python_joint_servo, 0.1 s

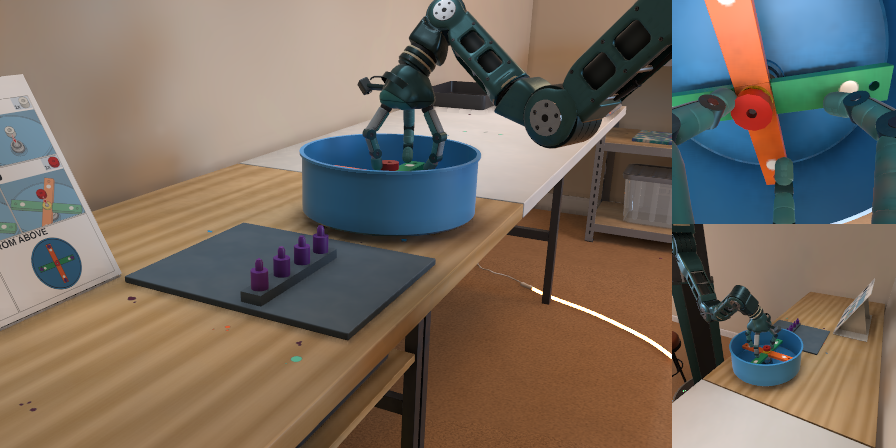R joints -25 36 91 39 -107 128, 484 267 98, -1 0 -100, 11 -99 0, 80, tips 0 -53 152, 40 23 153, -40 23 152. Torso joints 624. Base. Camera -632 684 370, 92 -24 -31, -25 -97 1
arm.servo_j([-0.442, 0.623, 1.582, 0.688, -1.862, 2.232])
arm.gripper.move(0.080)
arm.move_thumb(0.000, -0.053, 0.152)
arm.move_index(0.040, 0.023, 0.153)
arm.move_middle(-0.040, 0.023, 0.152)
torso.move(0.624)
base.move(0.000, 0.000, 0.000)

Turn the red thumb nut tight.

arm.servo_j([-0.428, 0.662, 1.511, 0.678, -1.836, 2.203])
arm.gripper.move(0.075)
arm.move_thumb(0.000, -0.045, 0.152)
arm.move_index(0.040, 0.024, 0.153)
base.move(0.000, 0.000, -0.001)
